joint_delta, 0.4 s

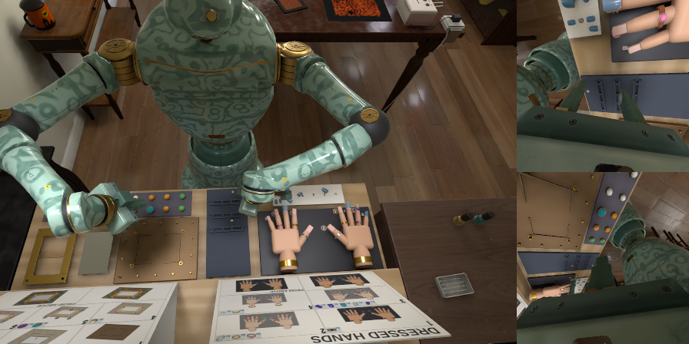R joints 111 43 -90 89 -95 122 -114, 485 -181 955, -44 30 -85, -80 -57 21, 0. L joints 119 31 -111 108 137 -87 -14, 446 106 861, -22 -8 -97, 93 -32 -18, 60. Torso joints 205. Base. Camera 784 75 1682, -47 7 -88, 5 100 5

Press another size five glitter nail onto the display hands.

R414436552401557419647500 L460412501326625503526500 B500500500
